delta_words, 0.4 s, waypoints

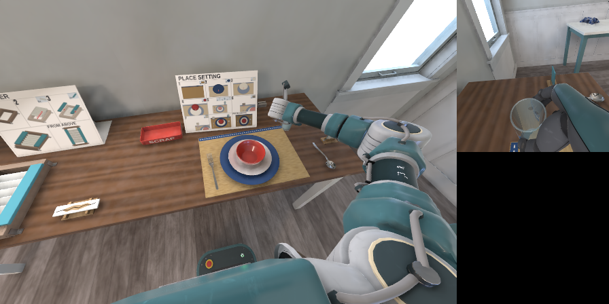R 314 518 588, 8 76 64, 99 0 -13, 49, tips 15 12 124, 24 76 125, 6 77 125, -10 42 56, -22 42 51. Base. Camera 666, 0 82 58, 100 0 0

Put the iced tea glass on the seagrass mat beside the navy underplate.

R left 51 down 30 near 1 ccw 4 close 15t502518497i499491499m500492498r500500500l500500500 B500500500
